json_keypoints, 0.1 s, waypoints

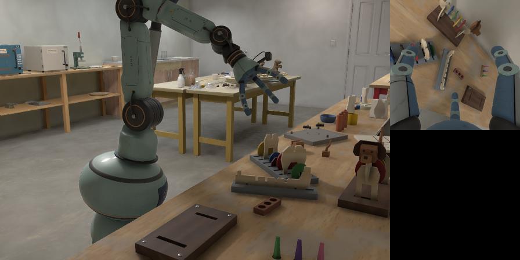R 405 -168 277, 61 -39 -69, -34 -91 22, 142, tips 0 -82 147, 71 41 147, -71 41 147. Base. Camera 301 -1339 452, -10 97 -23, 99 11 0
{"arm": {"points": [331.8, -120.6, 359.5, 432.2, -93.9, 258.7, 377.2, -242.0, 294.9], "thumb": [0.0, -81.8, 146.7], "index": [70.7, 40.8, 146.7], "middle": [-70.7, 40.8, 146.7]}, "base": [0.0, 0.0, 0.000]}

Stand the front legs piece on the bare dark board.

{"arm": {"points": [330.3, -119.4, 360.1, 431.0, -92.6, 259.5, 376.0, -240.7, 295.7]}, "base": [7.7, -6.8, 0.027]}
